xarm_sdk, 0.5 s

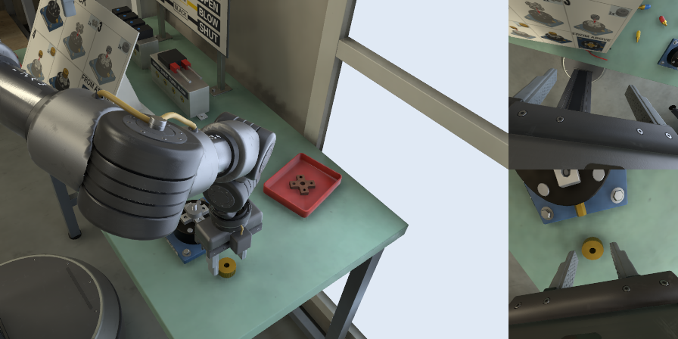R 361 -535 33, 0 0 -100, 100 -3 0, 52. L 315 -33 351, 0 0 -100, 0 -100 0, 110. Camera 53 -922 749, 49 53 -70, 78 -62 7
right.set_servo_cartesian([361.5, -535.0, 33.0, -179.7, 0.0, 88.2])
right.set_gripper_position(404)
left.set_servo_cartesian([315.1, -33.3, 350.6, -179.9, 0.0, 0.0])
left.set_gripper_position(850)

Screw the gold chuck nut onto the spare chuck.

right.set_servo_cartesian([360.6, -534.9, 14.6, -179.9, -0.1, 88.3])
left.set_servo_cartesian([314.9, -33.1, 350.6, -180.0, 0.0, 0.0])
